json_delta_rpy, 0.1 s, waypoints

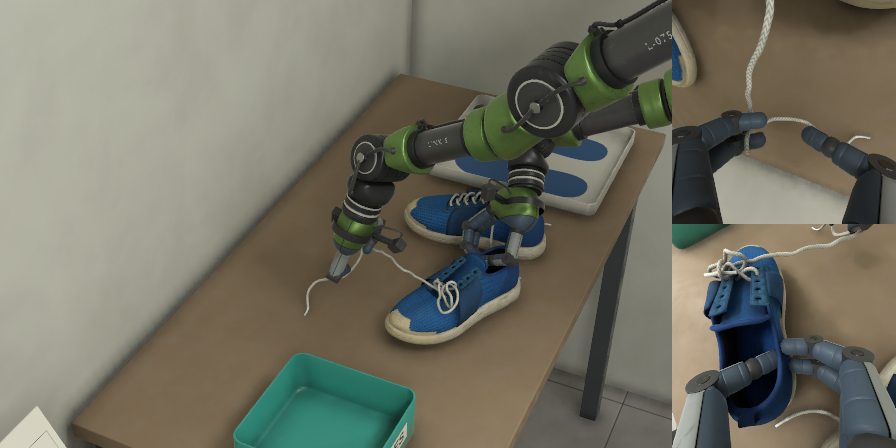R 486 20 56, 37 55 -75, 83 -56 0, 1, tips 0 -10 128, 12 6 129, -12 11 130. L 669 107 62, 22 -37 -90, 12 93 -35, 34, tips 0 26 129, 12 -24 130, -12 -25 130. Base. Camera 23 1438 1213, 37 -72 -59, -89 -45 -1

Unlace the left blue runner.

{"right": {"position": {"x": -2.9, "y": -3.4, "z": -8.3}, "rotation": {"roll": 0.4, "pitch": -0.5, "yaw": 0.0}, "grip": 0.00, "thumb": {"thumb_x": 0.0, "thumb_y": 17.1, "thumb_z": -11.9}, "index": {"index_x": 0.0, "index_y": -10.2, "index_z": -6.5}, "middle": {"middle_x": 0.0, "middle_y": -14.1, "middle_z": -8.6}}, "left": {"position": {"x": -4.0, "y": -1.9, "z": 9.7}, "rotation": {"roll": 0.0, "pitch": 0.0, "yaw": -0.1}, "grip": 0.26, "thumb": {"thumb_x": 0.0, "thumb_y": 0.2, "thumb_z": 0.1}, "index": {"index_x": 0.0, "index_y": -0.3, "index_z": 0.1}, "middle": {"middle_x": 0.0, "middle_y": -0.8, "middle_z": 1.0}}, "base": {"forward": -0.2, "left": 0.0, "turn_left": 0.0}}
